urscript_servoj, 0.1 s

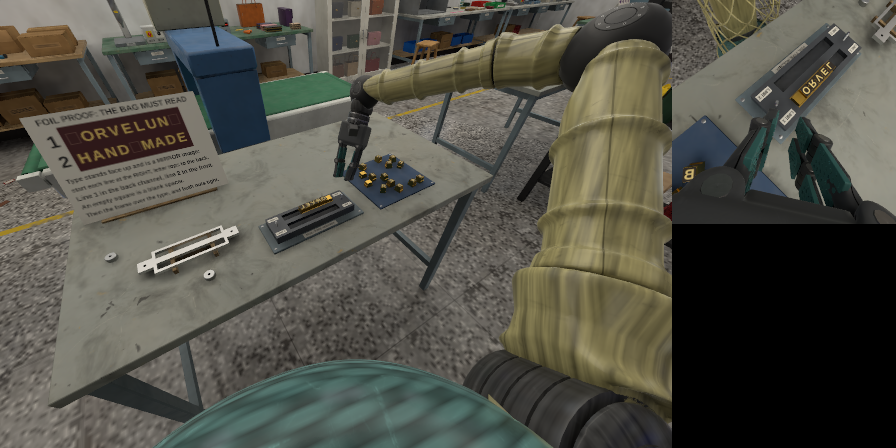R joints 127 45 39 91 -33 -77 -110, 733 -288 92, -31 38 -87, 76 64 1, 25. Torso joints 511. Base. Camera 126 -30 541, 65 -25 -72, -36 -93 0
servoj([2.2236, 0.7794, 0.6774, 1.5908, -0.5755, -1.3354, -1.9167])
rq_move(198)
set_torso([0.511])
set_base([0.000, 0.000, 0.0000])

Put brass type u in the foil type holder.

servoj([2.1563, 0.7711, 0.7022, 1.4109, -0.6434, -1.5384, -2.2032])
set_base([0.000, 0.000, -0.0003])
